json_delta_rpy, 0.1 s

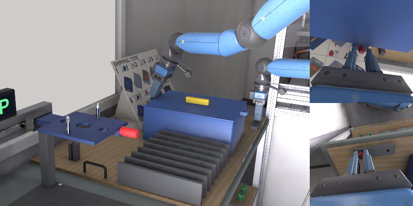R 468 -186 42, 0 0 -100, -32 95 0, 15. L 738 194 166, 37 13 -92, -33 95 0, 27. Base. Camera -178 1218 549, 64 -71 -30, -74 -67 3

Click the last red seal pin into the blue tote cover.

{"right": {"position": {"x": -0.4, "y": 1.4, "z": 16.0}, "grip": 0.00}, "left": {"position": {"x": -3.3, "y": 4.7, "z": 5.6}, "rotation": {"roll": -0.4, "pitch": 0.3, "yaw": -2.0}, "grip": 0.17}}
